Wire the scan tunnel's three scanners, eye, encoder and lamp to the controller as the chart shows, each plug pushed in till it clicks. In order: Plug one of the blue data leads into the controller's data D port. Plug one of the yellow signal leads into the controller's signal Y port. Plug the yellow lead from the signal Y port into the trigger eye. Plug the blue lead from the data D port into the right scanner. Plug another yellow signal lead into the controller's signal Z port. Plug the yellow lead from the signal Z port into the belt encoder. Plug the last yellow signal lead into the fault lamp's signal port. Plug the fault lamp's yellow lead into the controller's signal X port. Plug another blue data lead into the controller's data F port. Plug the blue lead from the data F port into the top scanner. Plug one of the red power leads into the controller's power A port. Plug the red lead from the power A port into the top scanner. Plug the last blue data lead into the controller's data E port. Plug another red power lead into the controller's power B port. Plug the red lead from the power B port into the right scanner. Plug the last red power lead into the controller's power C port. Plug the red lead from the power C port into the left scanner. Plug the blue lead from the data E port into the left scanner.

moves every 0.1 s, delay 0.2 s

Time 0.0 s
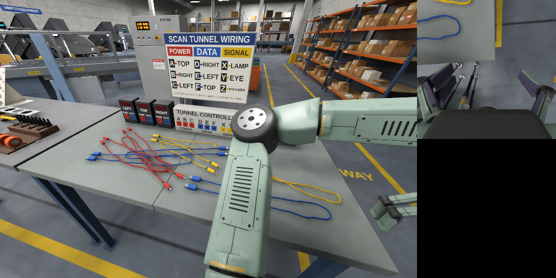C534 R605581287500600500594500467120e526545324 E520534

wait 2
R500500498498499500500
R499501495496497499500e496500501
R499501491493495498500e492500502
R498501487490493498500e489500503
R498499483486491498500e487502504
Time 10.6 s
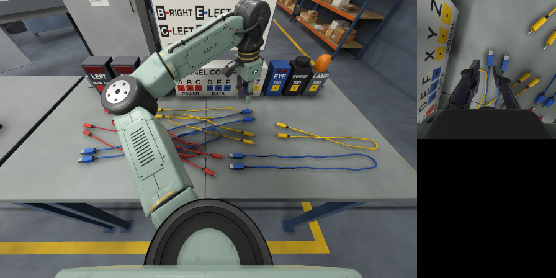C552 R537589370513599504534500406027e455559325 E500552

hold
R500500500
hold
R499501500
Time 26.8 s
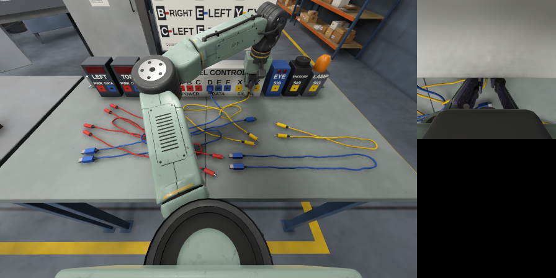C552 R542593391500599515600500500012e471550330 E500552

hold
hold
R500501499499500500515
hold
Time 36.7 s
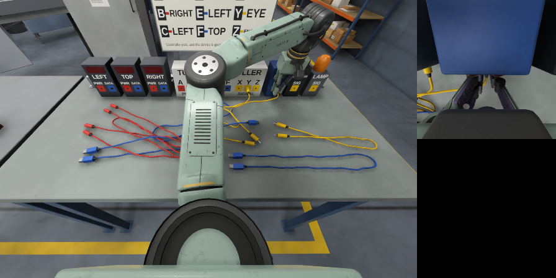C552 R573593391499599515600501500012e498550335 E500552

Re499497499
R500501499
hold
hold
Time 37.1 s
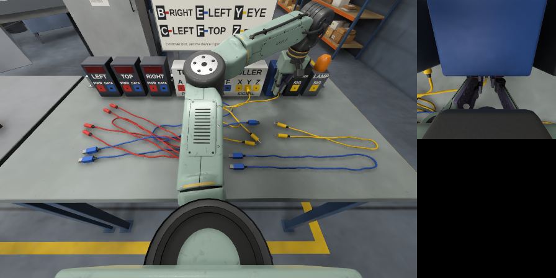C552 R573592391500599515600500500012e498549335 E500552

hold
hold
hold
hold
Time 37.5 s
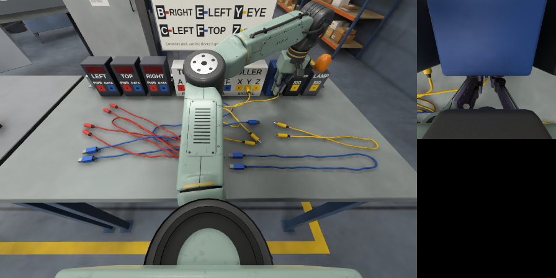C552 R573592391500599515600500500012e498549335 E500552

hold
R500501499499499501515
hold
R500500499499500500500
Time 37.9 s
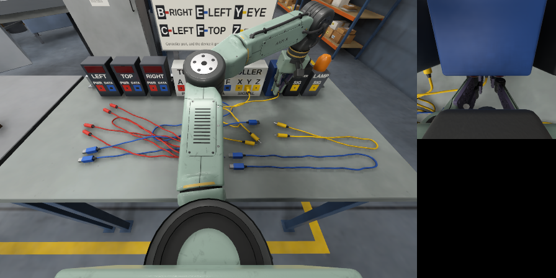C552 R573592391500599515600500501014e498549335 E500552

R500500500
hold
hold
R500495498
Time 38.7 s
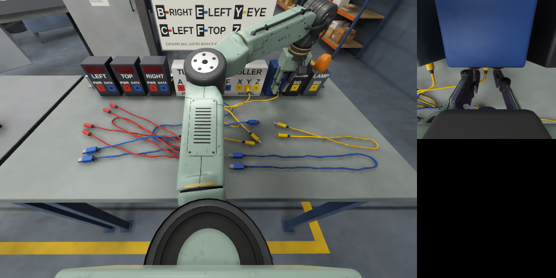C552 R573587388500599514600500499027e498547334 E500552

R480482475500532500500e465492494
R476490473499540500500e460501495
R473495471499544500500e458508495
R473499471499544500500e461512495
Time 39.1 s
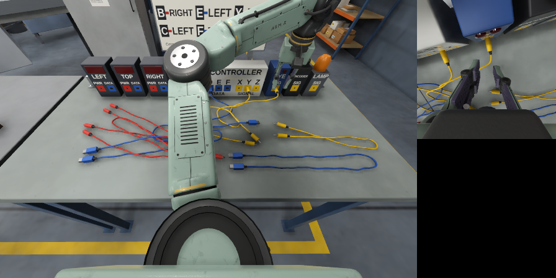C552 R565579378506599514592500460027e484544332 E500552

R473503471499545501500e463516495
R474507472499545501500e467521496
R475512474499544500500e469519494
R476517475499540500500e470510490
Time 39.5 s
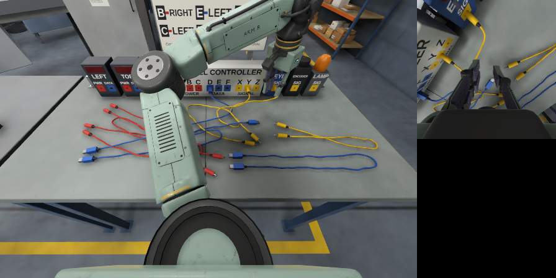C552 R555580366512599508551501414027e469550329 E500552

R478521476499531501500e472511490
R481522478499520501500e477513492
R486520484499510500500e482514494
R490514490
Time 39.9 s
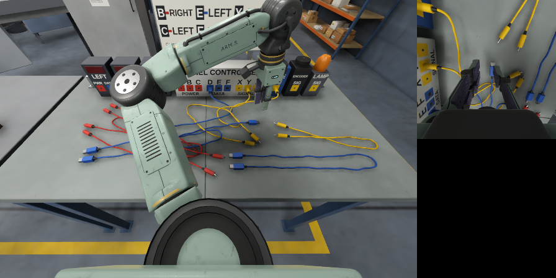C552 R546587357514599502509501400027e457555325 E500552

R495507495
hold
hold
R495510498499497505500
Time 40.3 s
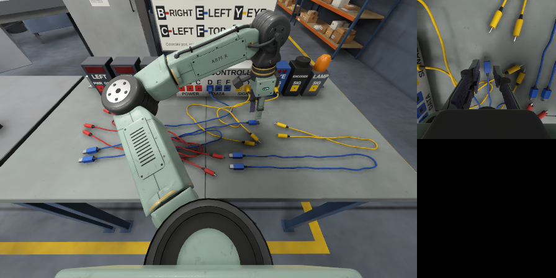C552 R543591354514599501506500400027e454558324 E500552

R490520497499494509500
R491524497499495508500
R494522498499497504500
R497516499e498503499
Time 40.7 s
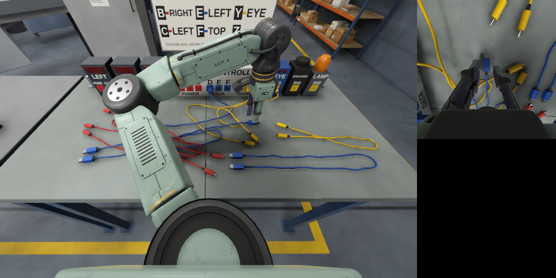C552 R540597353505600500511500401028e454558324 E500552

R499509500e499500499
R500503500
hold
hold
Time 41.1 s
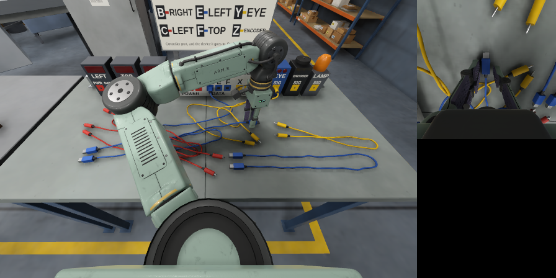C552 R540602353504600500512499401027e453559324 E500552

hold
R500500500500500501472
hold
R500500500500500500500
hold
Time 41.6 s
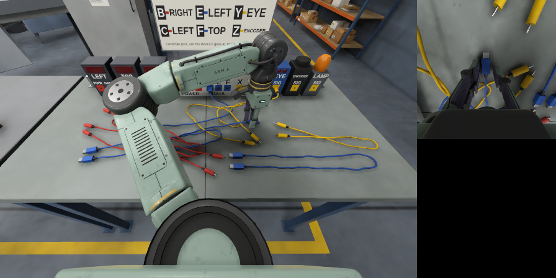C552 R540602353504600500512500401022e454559324 E500552

hold
hold
hold
hold
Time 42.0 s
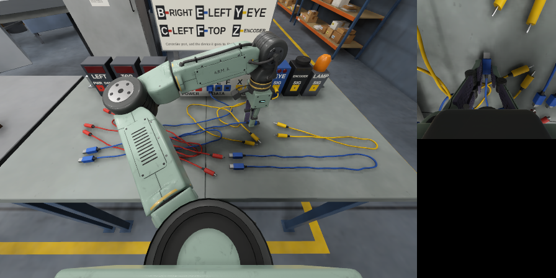C552 R540602353504600500512500401016e453559324 E500552

R500493500
R500480500
R499464501500497500500
R497449502500493500500e505473495
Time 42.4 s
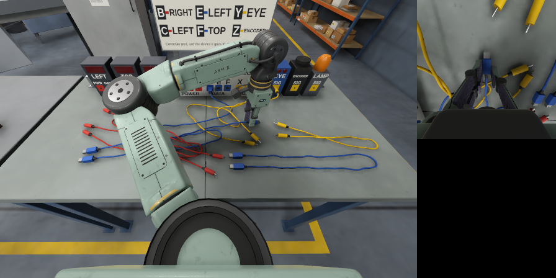C552 R539598353504600500512499401016e454558324 E500552

R484448504500487499500e496471488
R465458509501480499500e481479480
R448475514501475498500e468489473
R440488517500473498500
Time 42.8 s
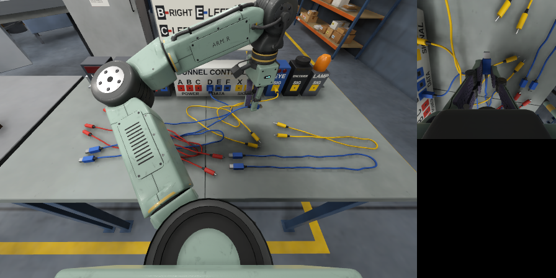C552 R533579355505600502530500404016e451548319 E500552

R438496517501473499500
R437500518501473499500e468503470
R437501517501473499500e471501469
R437501517501472499500e475501471
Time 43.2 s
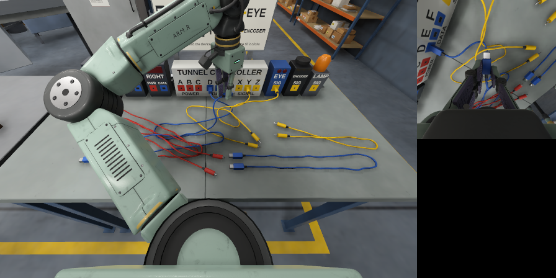C552 R508576361507600505563500423016e437548307 E500552

R437501517502472500500e479501473
R438502517502472500500e482502475
R438504517502472500500e485503478
R438507517502473500500e487503481
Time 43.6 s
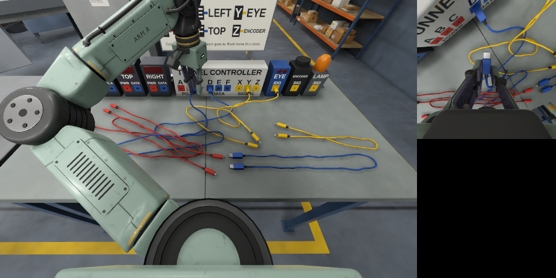C552 R482576368506599509588500453016e428549296 E500552

R441513517502474501500e489505484
R445519518502475501500e491508489
R459525517502481501500e493511493
R475528516502488501500e496512500
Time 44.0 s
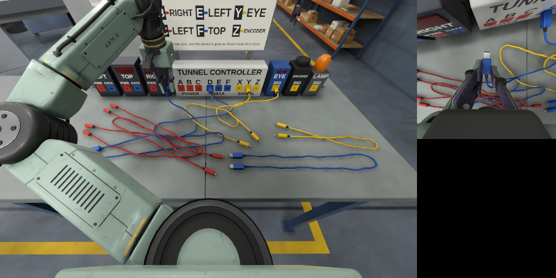C552 R457581375502599513599500489016e423551289 E500552

R489526513501494501500e498512502
R497520510e500509504
R500511506
R501504505
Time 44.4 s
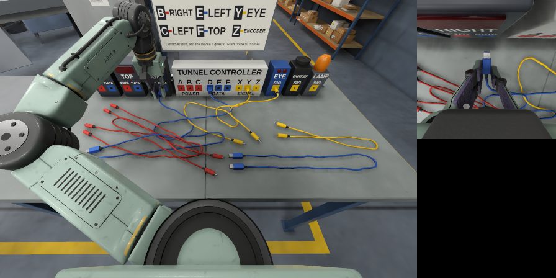C552 R450591381499599514600501501016e422556290 E500552

hold
R500500502
hold
R500500500
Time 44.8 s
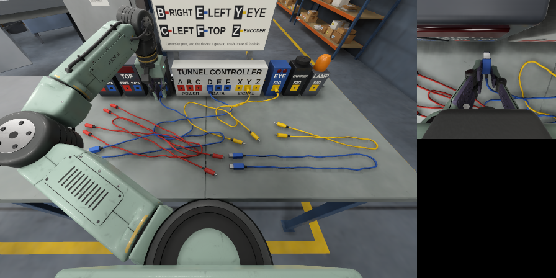C552 R450593382499599514600501501016e423556291 E500552

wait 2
R500500505
R500501510
R500501512
R500501511
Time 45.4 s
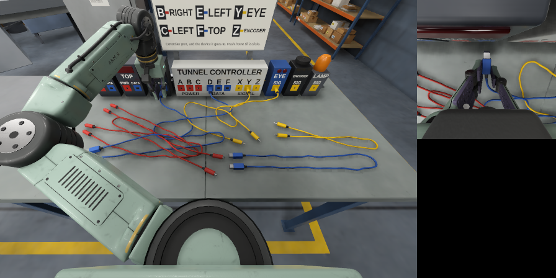C552 R450593383499599514600501501016e424556293 E500552

R500500511501500500500
R500500512
R501500513504500500500
R501500513506500500500
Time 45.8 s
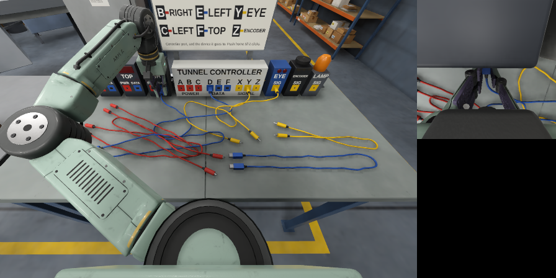C552 R450593388499599514600501501016e426557297 E500552

R500500512507500500500
R500499508
R500499505502500500500
R500499502500500500500
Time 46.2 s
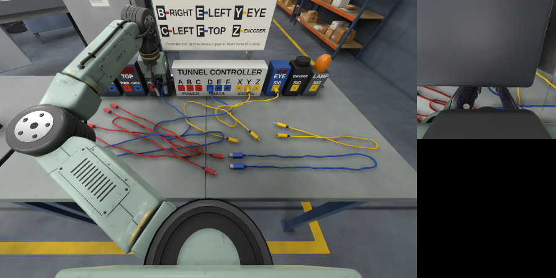C552 R450593390499599517600501501016e426558297 E500552

R501499500499500500500e501496500
R501499498499500500500e501496501
Re500497499
hold
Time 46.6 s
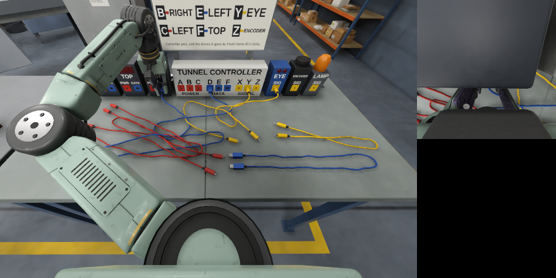C552 R450593390499599515600501501016e426557297 E500552

hold
R501499498499501499511
hold
hold
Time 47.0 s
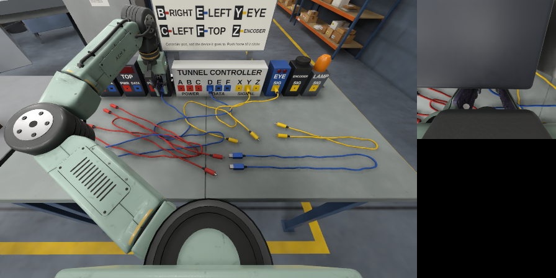C552 R450593390499599515600501501016e426556297 E500552

hold
hold
hold
R500494498
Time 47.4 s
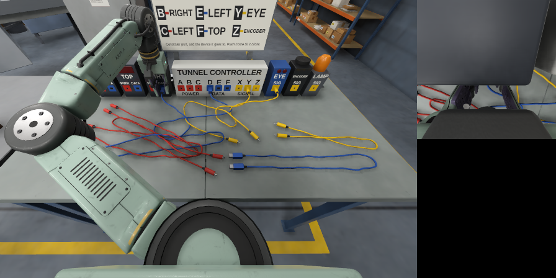C552 R450593389500599515600500501027e426557297 E500552

R500482493
R505468487500503501500
R515458482500510501500e502480492
R527458479500519500500e504480495
R537463477500529500500e504486498
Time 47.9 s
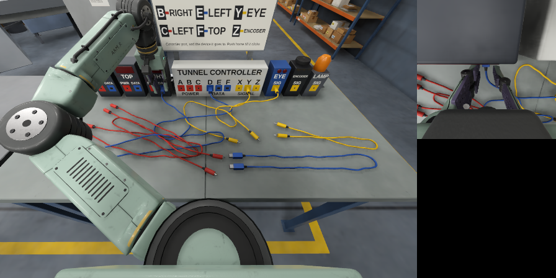C552 R452584386500599515600501497027e426551295 E500552

R544472476499536500500e504493502
R550481474499541500500e504498506
R551489473499542500500e505493503
R552494472499541499500e506491503
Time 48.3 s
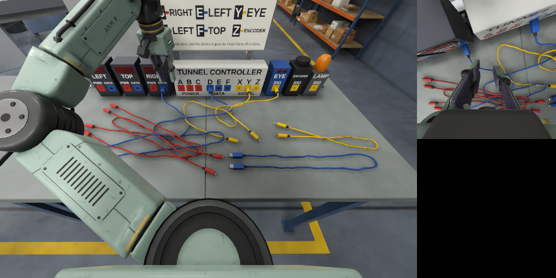C552 R467570376505599514590501456027e428547295 E500552

R553496472499541499500e507498509
R555499472499542499500e509505517
R554501472499542500500e512503519
R554501471499542500500e515493515
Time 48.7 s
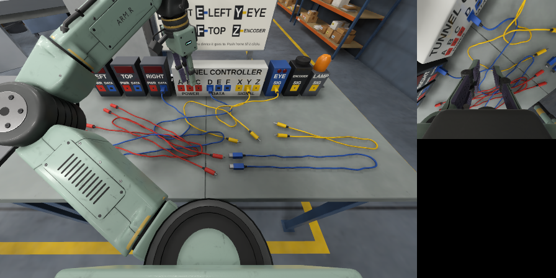C552 R489567365512599508551501414027e431546298 E500552

R555502471499543500500e518495519
R553505472499542499500e521503525
R553510473499542499500e524510530
R552517473500542499500e525506527
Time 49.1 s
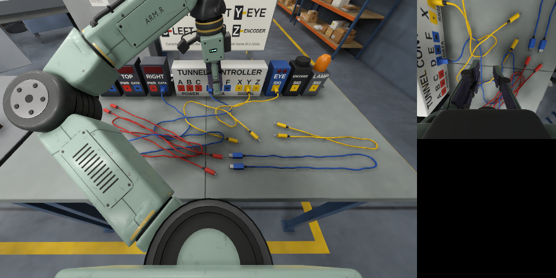C552 R511568353513599500494501400027e438545306 E500552

R547524475500540500500e523502522
R540532479500537500500e522509522
R533536484499530499500e519519522
R525536488499520499500e513520517
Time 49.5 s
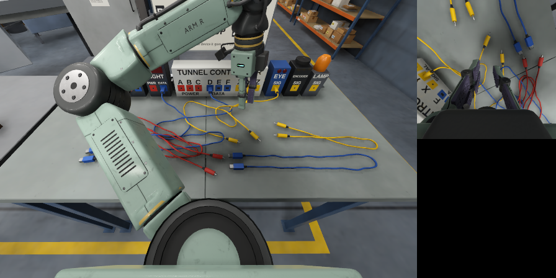C552 R531576343510599492439500421027e448547316 E500552

R516528491500511500500
R510520494
R506512497
R502505499500500499500
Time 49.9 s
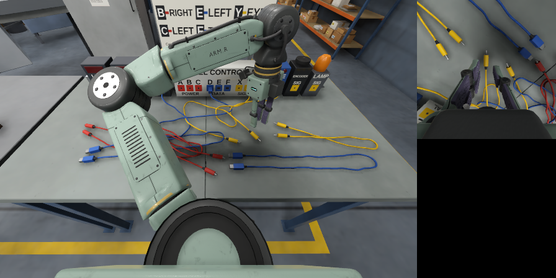C552 R541589338508599489420499439027e452553322 E500552

hold
hold
R500500500
R499506501
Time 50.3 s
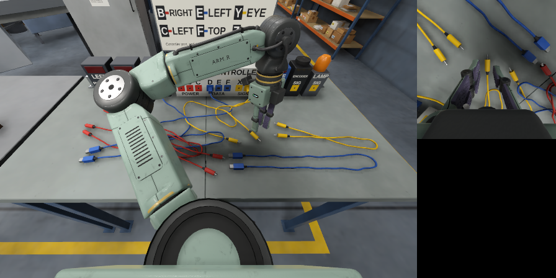C552 R542591337508599489420500440027e452554322 E500552

R495516503
R494523505500499500500
R495524504e493511498
R497519502
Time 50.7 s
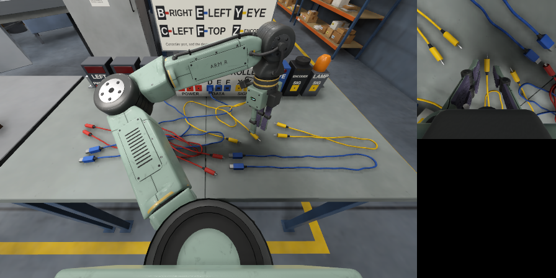C552 R540596338509599489421500439027e450558322 E500552

R498512500
R500506500
hold
hold
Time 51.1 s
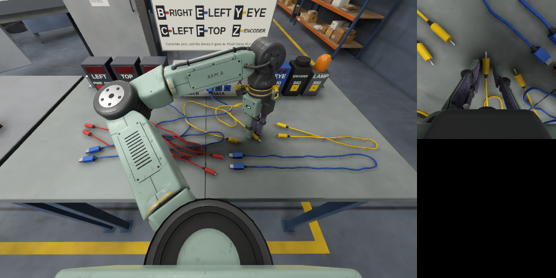C552 R539602339509599489421500439027e449560322 E500552

hold
R500500500500500500473
hold
hold
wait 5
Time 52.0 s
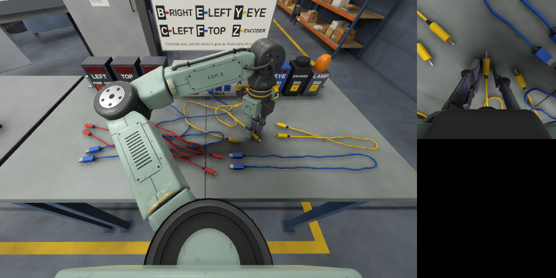C552 R539602339509599489421500439021e449561322 E500552

hold
hold
hold
hold
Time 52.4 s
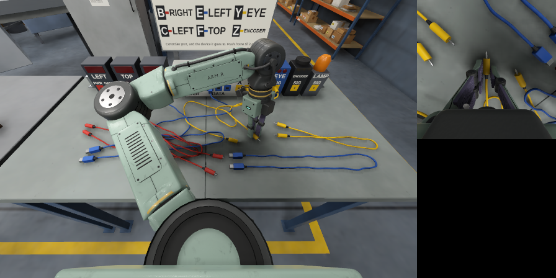C552 R539602339509599489421500439013e449561322 E500552

R500494500
R500483500
R500475500500497500500
R500471500500492500500e502481496
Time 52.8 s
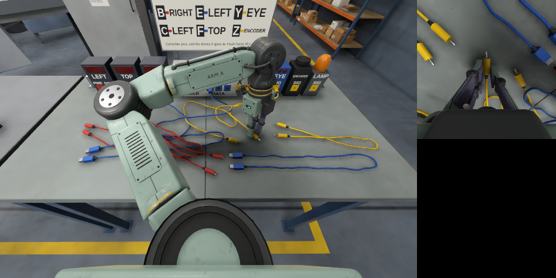C552 R539599339509599489421500439012e449559322 E500552

R500471501499483500500e500477493
R501471504499473499500e498475490
R503474509499465499500e497475489
R504477515499460499500e500474489
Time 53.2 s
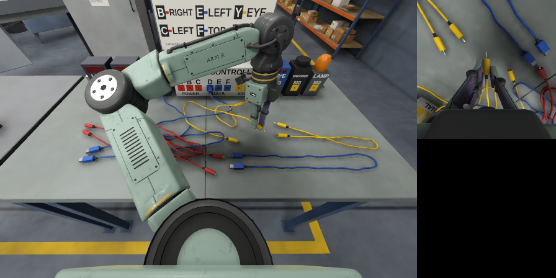C552 R539587340511599491437500423012e449551319 E500552

R506483521499458499500e502476491
R508490525500457498500e505491499
R509495526501458498500e506497503
R509499527501458498500e509504508
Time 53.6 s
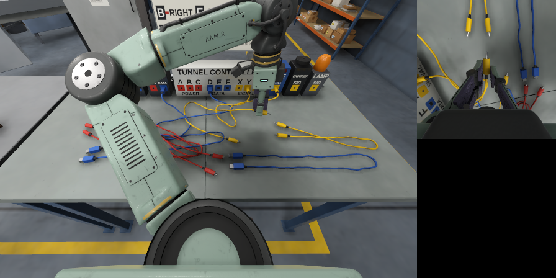C552 R542580347516599498490499400012e451542316 E500552

R508500527501459499500e510500507
R509502527501459499500e513504510
R509502528501457499500e515500509
R510503527501458499500e517504512
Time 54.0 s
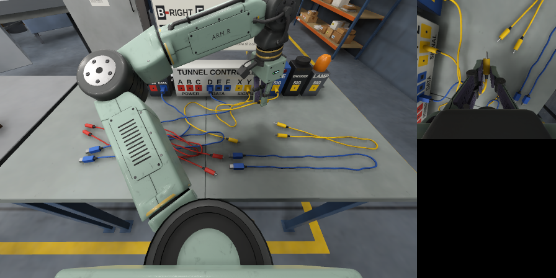C552 R545580359516598509548500412012e455543320 E500552

R510504527502458499500e519500511
R510506527502457499500e522494509
R509508526502460499500e521498509
R508511525502462499500e522506512
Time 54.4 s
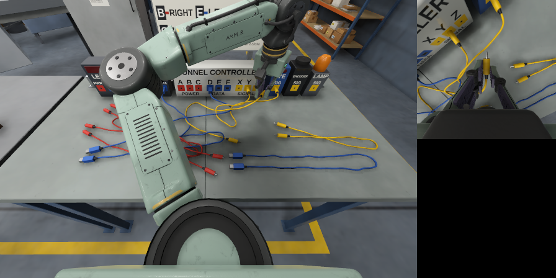C552 R549582370509598518589500455012e463543324 E500552

R506517523502469500500e519509511
R503521519501479500500e514507508
R501521514501489500500
R500518510
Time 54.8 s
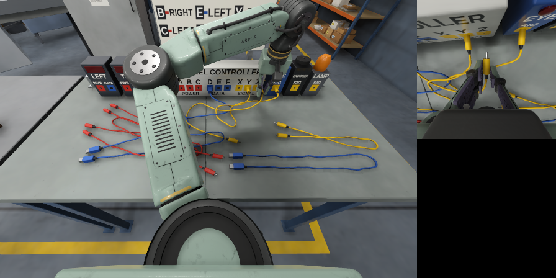C552 R552587379500598522600500497012e471545328 E500552

R500512507
R500505505500500500500
R500501503
hold
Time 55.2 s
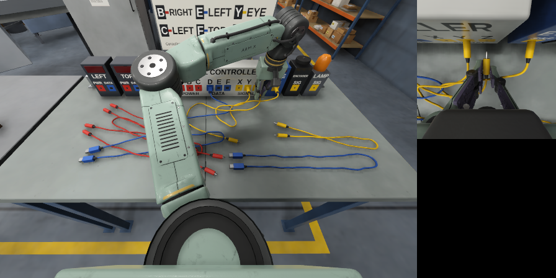C552 R552593383500597522600500501012e472548330 E500552

hold
R500500500
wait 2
R500500503
R500500507
R501501509
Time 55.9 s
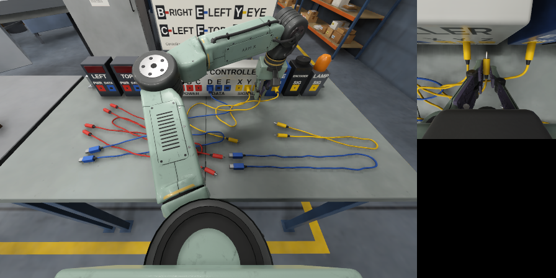C552 R552593384500597522600500501012e472548330 E500552

R501501509
R500500511
R500499513
R500499514503500500500
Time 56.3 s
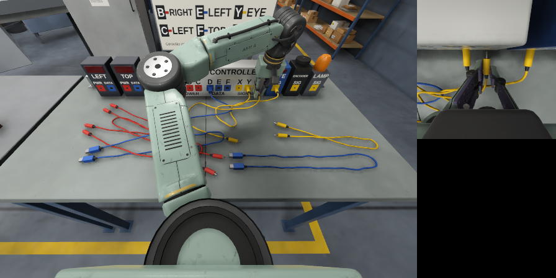C552 R552593387500598522600500501012e474549331 E500552

R500500515506500500500
R500500513507500499500e498496499
hold
R500499507503500499500
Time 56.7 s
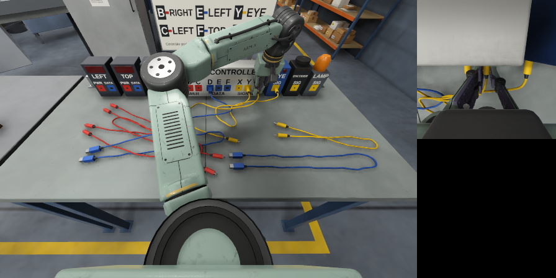C552 R552593391499597525600501501012e475549331 E500552

R500499503500500500500
R500499501499500500500
R500499499499500500500
R500500498499500499500
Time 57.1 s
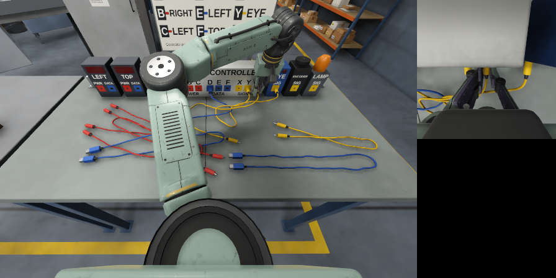C552 R552593391499597523600500501012e475549331 E500552

hold
hold
R500500499499499501515
hold
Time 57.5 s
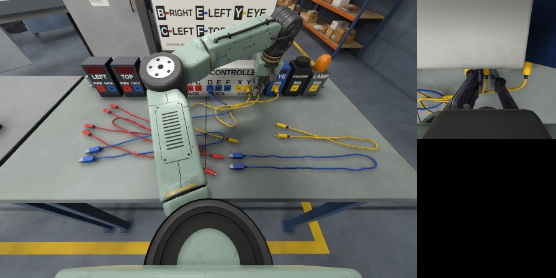C552 R552593391500597523600499500012e475549331 E500552

hold
R500500498500500500500
hold
hold
